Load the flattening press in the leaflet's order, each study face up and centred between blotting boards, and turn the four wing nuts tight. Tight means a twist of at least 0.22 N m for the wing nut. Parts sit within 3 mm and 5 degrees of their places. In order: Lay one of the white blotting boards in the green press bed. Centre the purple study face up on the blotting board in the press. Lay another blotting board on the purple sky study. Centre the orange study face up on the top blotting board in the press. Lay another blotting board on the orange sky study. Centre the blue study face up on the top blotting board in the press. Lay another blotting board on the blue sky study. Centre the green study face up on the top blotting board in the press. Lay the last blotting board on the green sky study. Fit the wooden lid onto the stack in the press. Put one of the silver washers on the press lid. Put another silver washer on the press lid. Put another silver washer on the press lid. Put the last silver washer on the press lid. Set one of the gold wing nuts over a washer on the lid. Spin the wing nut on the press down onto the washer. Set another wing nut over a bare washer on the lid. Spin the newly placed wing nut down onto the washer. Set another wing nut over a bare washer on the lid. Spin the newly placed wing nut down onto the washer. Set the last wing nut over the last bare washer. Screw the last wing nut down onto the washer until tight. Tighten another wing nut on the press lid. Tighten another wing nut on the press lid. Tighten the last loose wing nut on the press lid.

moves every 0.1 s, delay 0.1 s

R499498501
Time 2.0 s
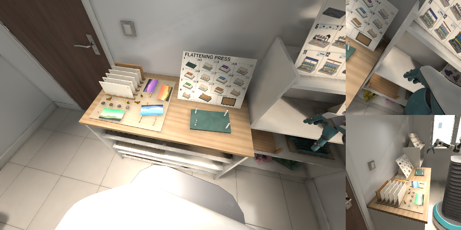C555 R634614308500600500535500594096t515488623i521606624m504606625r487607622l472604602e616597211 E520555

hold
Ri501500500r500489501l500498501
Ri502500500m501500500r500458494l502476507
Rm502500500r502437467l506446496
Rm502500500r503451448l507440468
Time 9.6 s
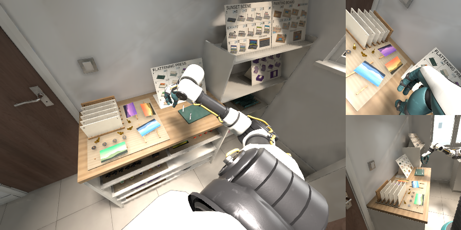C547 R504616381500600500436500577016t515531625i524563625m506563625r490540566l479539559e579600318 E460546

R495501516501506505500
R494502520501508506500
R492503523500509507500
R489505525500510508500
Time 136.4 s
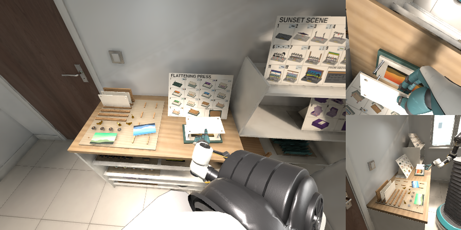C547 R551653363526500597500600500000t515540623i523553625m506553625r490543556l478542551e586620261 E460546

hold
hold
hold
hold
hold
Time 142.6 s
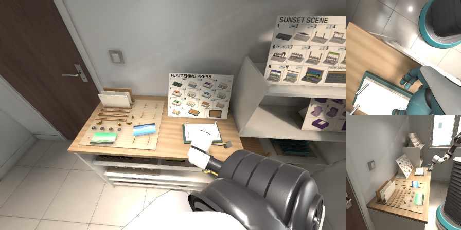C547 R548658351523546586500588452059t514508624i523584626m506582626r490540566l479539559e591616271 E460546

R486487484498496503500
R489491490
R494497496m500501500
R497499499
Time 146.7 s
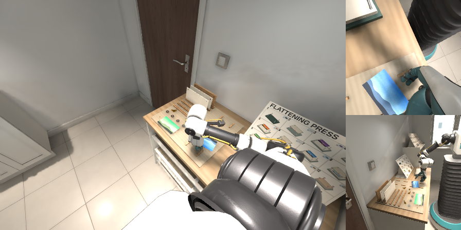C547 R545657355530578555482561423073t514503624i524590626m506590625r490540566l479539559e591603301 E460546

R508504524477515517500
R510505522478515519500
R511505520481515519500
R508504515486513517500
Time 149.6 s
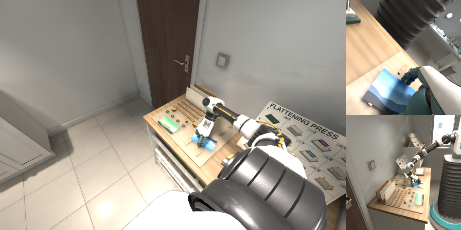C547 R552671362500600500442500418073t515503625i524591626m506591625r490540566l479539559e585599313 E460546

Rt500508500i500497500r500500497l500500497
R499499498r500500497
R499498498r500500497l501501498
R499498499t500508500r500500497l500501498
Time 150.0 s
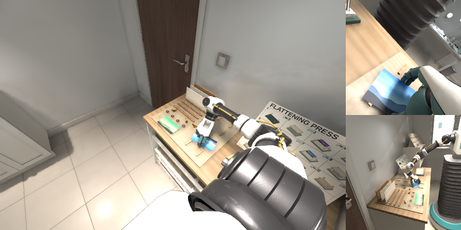C547 R552671362500600500442500418070t515505625i524591626m506590625r490540562l479539556e586599313 E460546

R499498499t501507500i500497500m500496500l500500498
R499498499t501506500i500497500m500496500r500501498l500500498
R499497499l500501498
R499496499
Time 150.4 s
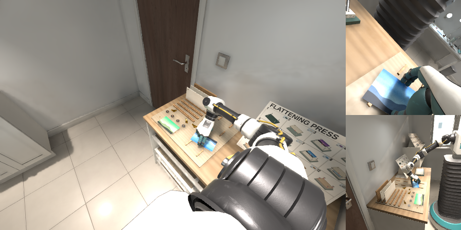C547 R552671362500600500442500418062t515510625i524587626m506588625r491540559l479540553e586599312 E460546

R499493499r499501499
R500491499
R500489499r499501499
R499491499
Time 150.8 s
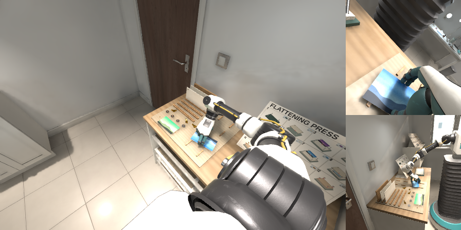C547 R552669362500600500442500418062t515511625i524586626m506588626r490541558l478541552e587597313 E460546

R499494499
hold
hold
hold
R499494500500501500500
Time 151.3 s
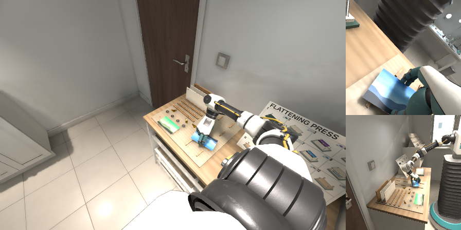C547 R552667362500600500442500418062t515511625i524586626m506588626r490542557l478541552e588595313 E460546

R498489503500503499500
R494482512500511497500
R489477522500520495500
R484475535501532493500
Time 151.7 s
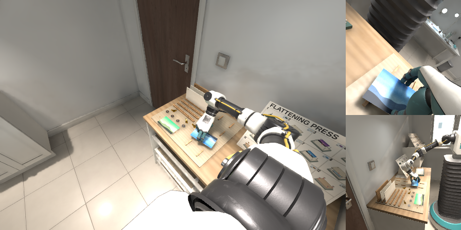C547 R551662365502600500434501425062t515511625i524586626m506588626r490542557l478541552e589593314 E460546

R481474544502542491500
R480474547503548492500
R481474547505549493500
R483474545507548495500
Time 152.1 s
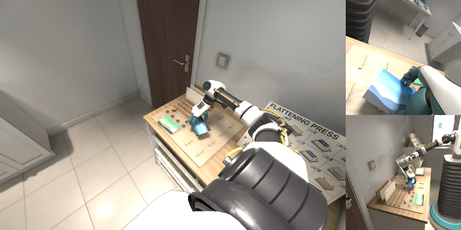C547 R544652383513599497404512474062t515511625i524586626m506588626r490542557l478541552e585591318 E460546

R485475540508545497500
R489480530507535499500
R493486520506523500500
R496493510504512500500
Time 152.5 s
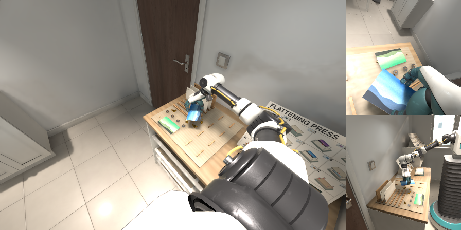C547 R539644398515599497406516531062t515511625i524586626m506588626r490542557l478541552e584590320 E460546

hold
hold
R500498498
hold
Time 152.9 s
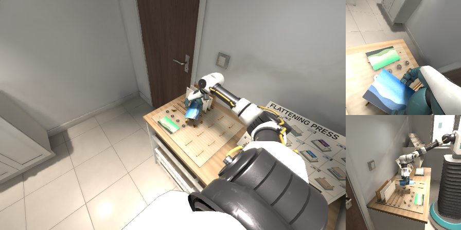C547 R539643400515599499408515537062t515511625i524586626m506588626r490542557l478541552e584591320 E460546

hold
hold
B501501497
B504504491
B507507483
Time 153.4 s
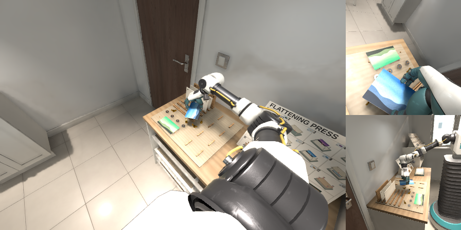C547 R539643400515599499408515537062t515511625i524586626m506588626r490542557l478541552e584590320 E460546

B510509476
B513512469
B516514463
B518517456
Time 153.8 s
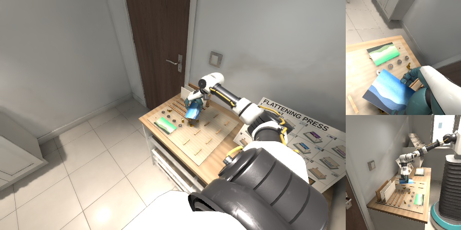C547 R538643400515599499408515537062t515511625i524586626m506588626r490542557l478541552e584590321 E460546

B521519449
B523521444
B525522439
B528525433
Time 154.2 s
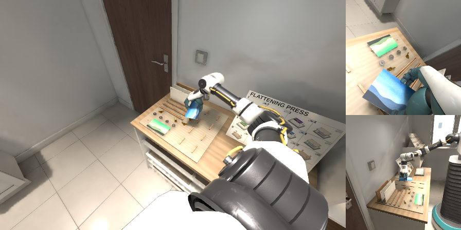C547 R539643400515599499408514537062t515511625i524586626m506588626r490542557l478541552e584590322 E460546

B530526429
B532527425
B534529421
B535530418
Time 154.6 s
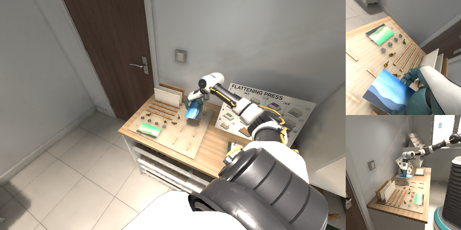C547 R539643400515599499408514537062t515511625i524586626m506588626r490542557l478541552e584590322 E460546

B536531415
B537531414
B538532412
B537531412
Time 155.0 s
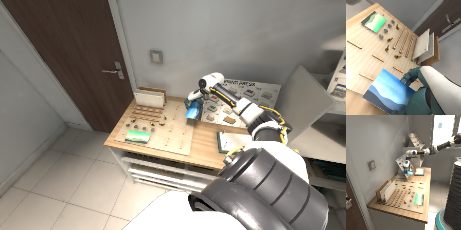C547 R539643400515599499408514537062t515511625i524586626m506588626r490542557l478541552e584590323 E460546

B538532411
B538531412
B537531413
B536531414
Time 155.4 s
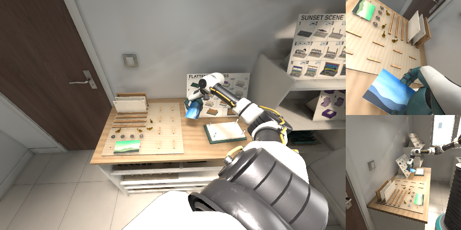C547 R539643400515599499408514537062t515511625i524586626m506588626r490542557l478541552e584590323 E460546

B536531417
B535529419
B533528423
B531527426
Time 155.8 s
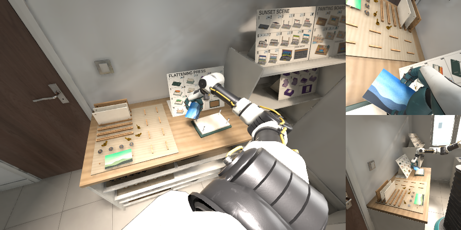C547 R539643400515599499408515537062t515511625i524586626m506588626r490542557l478541552e585590322 E460546

B530526429
B527523436
B526522439
B522520446
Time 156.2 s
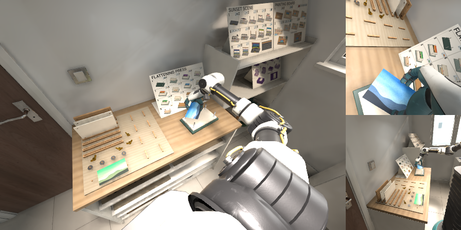C547 R539643400515599499408515537062t515511625i524586626m506588626r490542557l478541552e585590322 E460546

B520518451
B517516457
B515514464
B512511472
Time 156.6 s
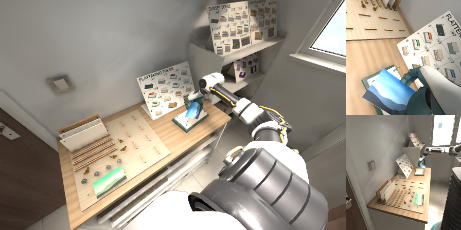C547 R539643400515599499408515537062t515511625i524586626m506588626r490542557l478541552e585590321 E460546

B509508478
B506506485
B503503492
hold
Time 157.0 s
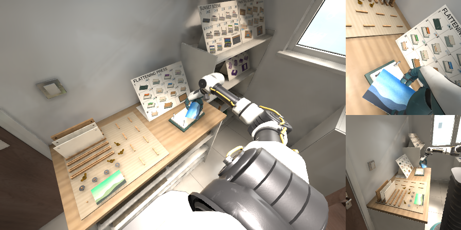C547 R539643400515599499408515537062t515511625i524586626m506588626r490542557l478541552e585590320 E460546

hold
hold
hold
R498498499
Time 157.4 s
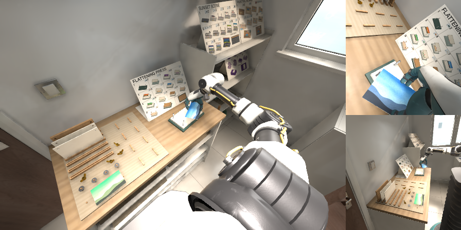C547 R539643400515599499408515537062t515511625i524586626m506588626r490542557l478541552e584590320 E460546

R495498503500503501500
R490499509501507503500
R484503518502513506500
R479506526502517508500
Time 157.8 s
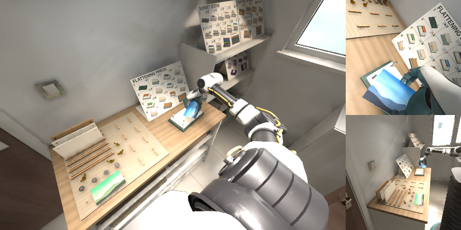C547 R536643403512599499411512543062t515511625i524586626m506588626r490542557l478541552e582593320 E460546

R478511529502519508500
R479514528502519507500
R484514520502514505500
R490511511502509502500
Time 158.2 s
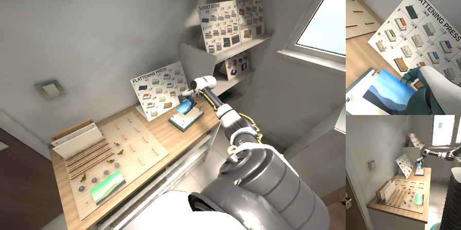C547 R528648414501600499424502565062t515511625i524586626m506588626r490542557l478541552e568602323 E460546

R495505504
hold
R500498499
hold
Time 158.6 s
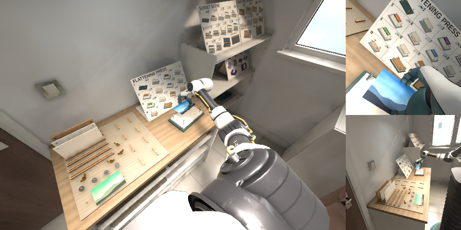C547 R526651417500600500428500569062t515511625i524586626m506588626r490542557l478541552e563605323 E460546

R501499498
R504501496
R508505493500501500500
R511513490
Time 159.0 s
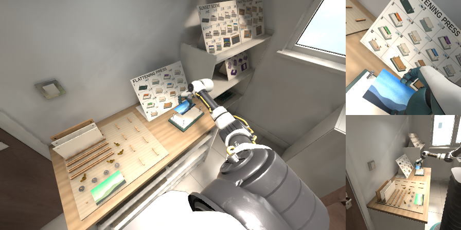C547 R527652416500600500427500569062t515511625i524586626m506588626r490542557l478541552e564605323 E460546

R512520490
R508525493
R503525496
R499520498
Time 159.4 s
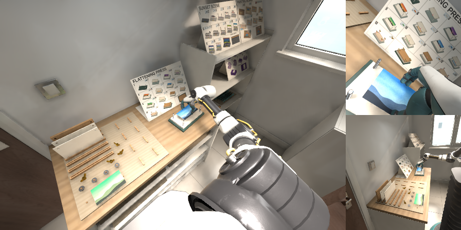C547 R531661413500600500428500570062t515511625i524586626m506588626r490542557l478541552e567606320 E460546

R499514499
R499507499
R499503498
R500500498
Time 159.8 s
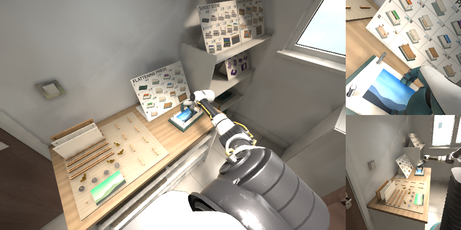C547 R531667413500600500428500569062t515511625i524586626m506588626r490542557l478541552e564609319 E460546

hold
R500498499
hold
Rr500501500
Rt500501500i500501500m500498499r500500502l501500502
Rt500495500i500504500m500501500r501497503l500500503
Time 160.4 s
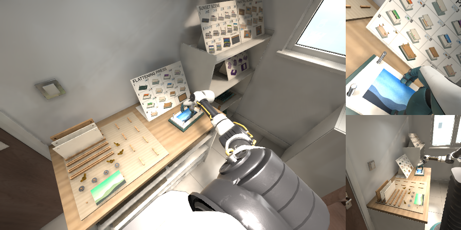C547 R531667413500600500428500569062t515511625i524586626m506588626r490542558l478541552e564609319 E460546

Rt500491500i500505500m500504500r500500505l501497505
Ri500504500r500500503l501498505
Rr500500502l500499504
Rr500500502l500500502
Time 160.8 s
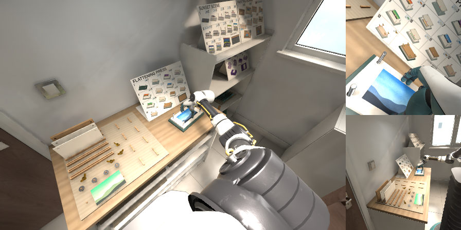C547 R531667413500600500428500569074t515503625i524591626m506592626r490541563l479539558e564609319 E460546

R499494498r500500502
R499487498r500500502
R500474499r500500502
R500464499
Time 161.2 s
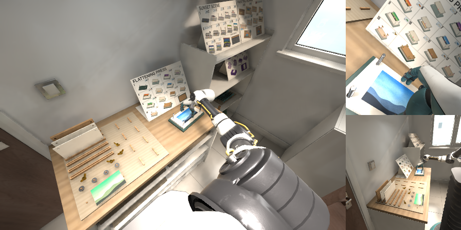C547 R531665413500600500428500569075t515502625i524592626m506592626r490541565l479539559e565608319 E460546

R500463499r500500501
R500471498
R500482498
hold
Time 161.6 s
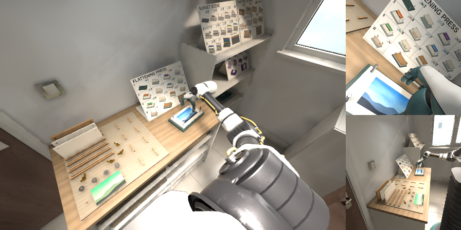C547 R531652413500600500428500569075t515502625i524592626m506592626r490541566l479539559e571604320 E460546

hold
R499498499
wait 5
R491495496499500501500t500510500i500489500m500488500
R480492493499500502500
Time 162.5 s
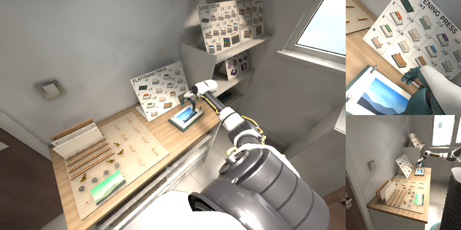C547 R531651413500600500428500569075t515502625i524592626m506592626r490541566l479539559e571603320 E460546

R464489488498500503500t500510500i500490500m500488500
R452488484497500504500t500509500i500489500m500488500
R443487482497500504500t500509500i500488500m500487500
R439488481497500504500t500509500i500487500m500487500
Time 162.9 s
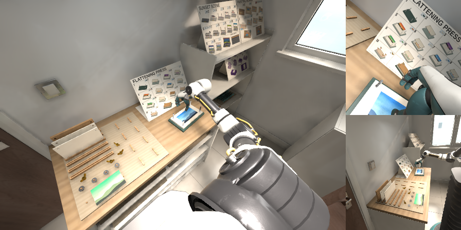C547 R518648409496600497428499570048t515514625i524578626m506576626r490541566l479539559e566607320 E460546

R437490481498501504500t500511500i500493500m500494500
R436491480498502503500t500511499i500494499m500495499
R437493480498502503500t500504499i500495499m500496499
R437494480499503502500t501511496i499491498m500491497r500500498l500501498
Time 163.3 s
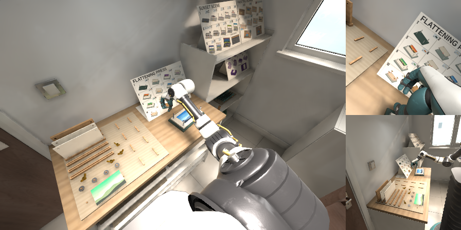C547 R492644402491599494429498571023t515527625i524565626m506565626r490541566l479539559e548616318 E460546

R437495479499503502500t500503500i500499500m500499500r500499500l501500500
R437495479498503502500t501512497i499496499m500496498r500500498l500500499
R437495480497502501500t499497501i500502501m500502501r500500501l500500501
R436494480496502501500t499496502i501503501m500503502l500500501
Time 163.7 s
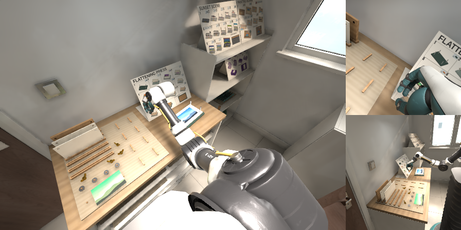C547 R470643395488599492432497573011t516533623i523560625m506559624r490540565l479539559e525620313 E460546

R437494480496501501500t499494502m500504502
R437494480497501502500
R437494480497502502500
R437494480497503502500
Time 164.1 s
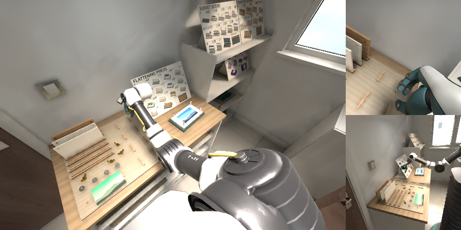C547 R444641387486598487434500575016t515531624i524562625m506562626r490540566l479539559e502615309 E460546

R440494480498502503500
R446494480499502503500
R459495484500502503500
R473496488
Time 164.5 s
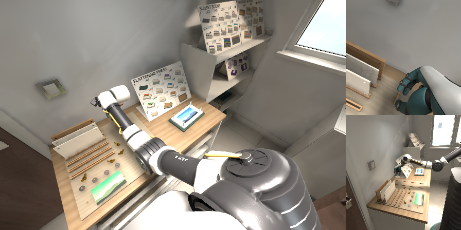C547 R416639378482597483436501577016t515531624i524563625m506562626r490540566l479539559e486607304 E460546

R487497494
hold
R500498499
hold
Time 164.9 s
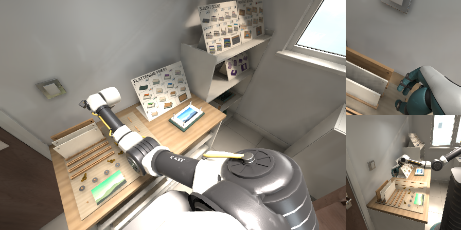C547 R409639376480597484437500578016t515531624i524563625m506562626r490540566l479539559e482604303 E460546

hold
hold
B500504500
B500513500
B499527501
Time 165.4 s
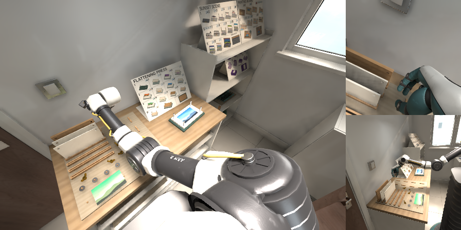C547 R409639376480597484437500578016t515531624i524563625m506562626r490540566l479539559e482604302 E460546

B498540501
B498550502
B498554502
B498552502
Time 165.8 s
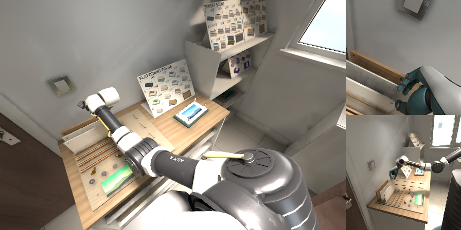C547 R407639375480597484437500578016t515531624i524563625m506562626r490540566l479539559e480604301 E460546

B498546502
B499535501
B499522501
hold
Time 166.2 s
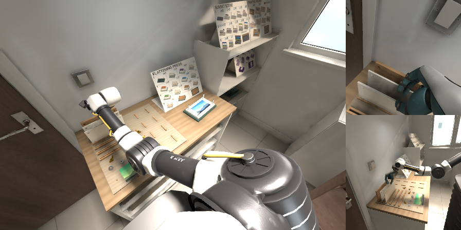C546 R409639376480597484437500578016t515531624i524563625m506562626r490540566l479539559e483604303 E460546

hold
hold
hold
hold
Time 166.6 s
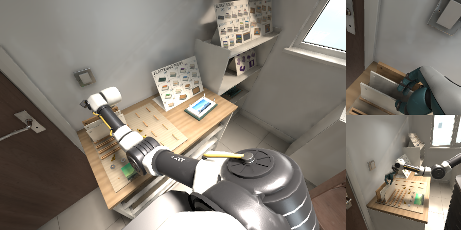C547 R409639376480597484437500578016t515531624i524563625m506562626r490540566l479539559e482604303 E460546

hold
hold
hold
hold
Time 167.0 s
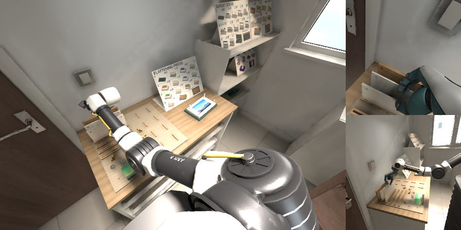C547 R409639376480597484437500578016t515531624i524563625m506562626r490540566l479539559e483604303 E460546

R503504498
R504510497
R504517497
R503520498
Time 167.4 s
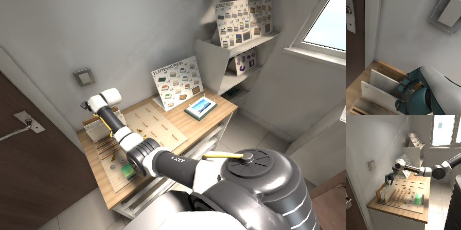C547 R409641375480597484437500578016t515531624i524563625m506562626r490540566l479539559e483605302 E460546

R501518499
R500513499t500505500i500494500m500494500
R499506499
R499501499i499494500m500494500
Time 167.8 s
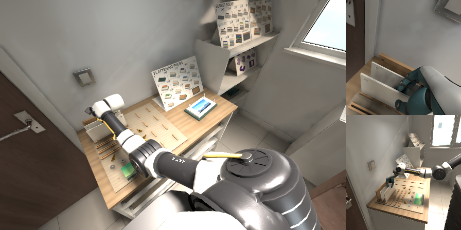C547 R410648376480597484437500578016t515531624i524562626m506562626r490540566l479539559e484606302 E460546

Rt500504500i499494499m500494499
Ri500494500m500494500
R500498499t500504500i500495500
Rt501510496i499496498m499496497r500500499l500500499
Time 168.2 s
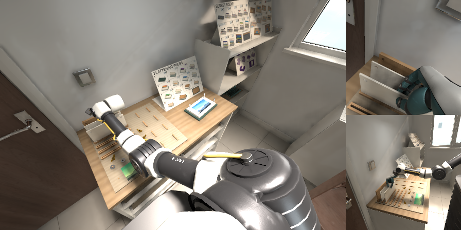C547 R410649376480597484437500578002t515537625i524553626m506553626r490540566l479539559e484606302 E460546

Rt502522491i497492495m499491494r500500497l500500497
Rt504530485i496488493m499487491l501500497
Rt504528486r500500497
Ri498486494m500486492r500500497l501501498
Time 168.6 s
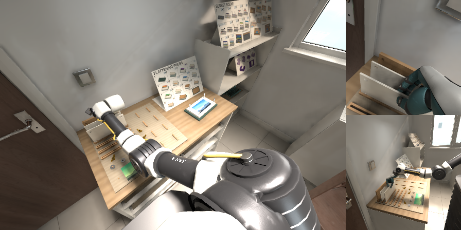C547 R410649376480597484437500578000t515539624i522553625m505553625r490540564l479539557e484606302 E460546

R501495499l501501498
R501490499t505527487r500500497l500500498
R504482500499502499500t503527487l500500498
R508476502497504498500r500501497l500500498
